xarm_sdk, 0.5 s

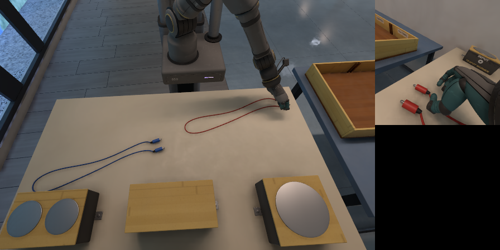R 335 404 28, -8 41 -91, 98 19 0, 12, tips 14 22 91, 14 57 92, 5 36 62. Base. Camera 752 -2 610, -51 1 -86, 5 100 -2
arm.set_servo_cartesian([335.0, 403.8, 28.0, -180.0, -24.9, 101.0])
arm.set_gripper_position(128)
arm.move_thumb(14.0, 21.8, 90.9)
arm.move_index(14.4, 56.7, 91.7)
arm.move_middle(5.2, 36.3, 62.5)
base.move(0.0, 0.0, 0.0)

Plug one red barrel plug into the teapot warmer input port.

arm.set_servo_cartesian([335.5, 412.0, 23.7, -180.0, -24.8, 102.2])
arm.move_thumb(14.0, 21.6, 91.0)
arm.move_index(13.7, 56.4, 91.8)
arm.move_middle(5.1, 36.3, 61.9)
